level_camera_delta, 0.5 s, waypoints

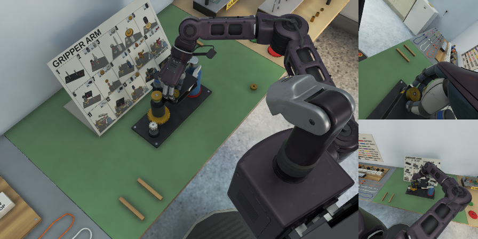R -15 845 626, -1 100 -1, -57 -1 -82, 27, tips 13 19 104, 20 59 105, 5 59 105, -8 34 55, -18 33 50. Base. Camera 1022, 0 85 53, 100 0 0

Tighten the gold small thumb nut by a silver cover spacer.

R501501500500500500499t500500500m500500500r500500500l501499500 B500500500
